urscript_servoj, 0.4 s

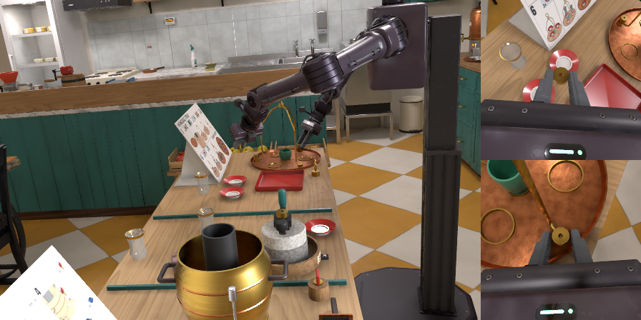R joints 52 76 -103 93 -5 5 -116, 456 -355 36, 50 36 -79, 60 -80 1, 30. L joints 70 58 -92 97 -28 -4 -104, 592 153 192, 49 -51 -71, -72 -70 0, 22. Torso joints 819. Base. Camera 88 1716 651, 29 -91 -30, -96 -28 -10
servoj([0.9021, 1.3351, -1.7942, 1.6297, -0.0945, 0.0878, -2.0200]) # right
rq_move(187) # right
servoj([1.2268, 1.0067, -1.5980, 1.7007, -0.4970, -0.0624, -1.8196]) # left
rq_move(203) # left
set_torso([0.819])
set_base([0.000, 0.000, 0.0000])

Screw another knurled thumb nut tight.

servoj([1.0985, 1.1985, -1.9018, 1.3472, -0.3965, 0.5445, -2.4910]) # right
rq_move(217) # right
servoj([1.2272, 1.0098, -1.5976, 1.7055, -0.4969, -0.0637, -1.8190]) # left
rq_move(224) # left
set_base([0.000, 0.000, -0.0001])
